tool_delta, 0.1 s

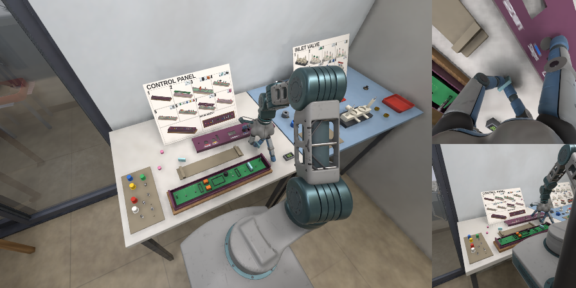R 205 735 570, 0 100 0, 86 0 50, 4, tips 0 -11 157, 114 0 146, 0 12 157, -114 0 147. Base. Head -23 52. Camera 759, 0 79 61, 100 0 0

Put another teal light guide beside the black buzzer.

R499500494500500500496t500505497i494500504m500492496r506500504 B500500500 E501500
